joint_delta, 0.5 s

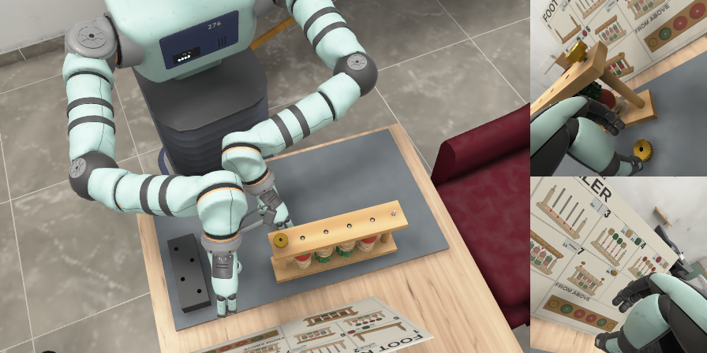R joints 92 39 -46 72 84 -125 113, 694 -174 197, 0 0 -100, 85 -52 0, 40, tips 12 13 105, 18 65 105, 3 66 106. L joints 98 26 -77 91 89 -117 143, 559 -28 71, 0 0 -100, -95 -32 0, 40, tips 13 -13 105, 18 -65 105, 4 -66 105. Torso joints 153. Camera 990 -202 1077, -47 18 -86, 43 90 -5

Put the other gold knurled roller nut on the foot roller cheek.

R502498500497499501499500t500500500i500499500m500500500 L487496495496480512497499t500500500i500500500m500501500
